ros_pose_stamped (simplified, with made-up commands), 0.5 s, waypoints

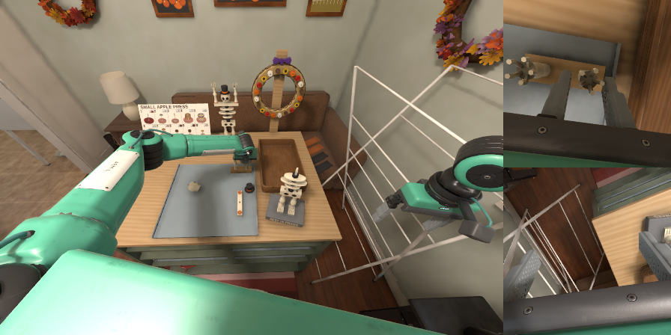R 389 -324 345, 0 0 -100, 0 100 0, 110. L 768 166 98, 42 9 -91, 21 -98 0, 35. Base. Head 11 47. Camera 134 14 746, 67 13 -73, 19 -98 0
right_pose: {position: {x: 0.3890, y: -0.3241, z: 0.3446}, orientation: {x: 0.000, y: -1.000, z: -0.001, w: 0.001}}
right_gripper: {position: 0.1100}
left_pose: {position: {x: 0.7680, y: 0.1664, z: 0.0976}, orientation: {x: -0.971, y: -0.101, z: -0.216, w: 0.023}}
left_gripper: {position: 0.0348}
base: {forward: 0.0000, left: 0.0000, turn_left: 0.000}
head: {pan: 0.188, tilt: 0.820}

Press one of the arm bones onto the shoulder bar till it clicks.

right_pose: {position: {x: 0.3887, y: -0.3241, z: 0.3447}, orientation: {x: 0.000, y: -1.000, z: -0.001, w: 0.001}}
left_pose: {position: {x: 0.7735, y: 0.1667, z: 0.0729}, orientation: {x: -0.970, y: -0.101, z: -0.218, w: 0.023}}
head: {pan: 0.187, tilt: 0.820}
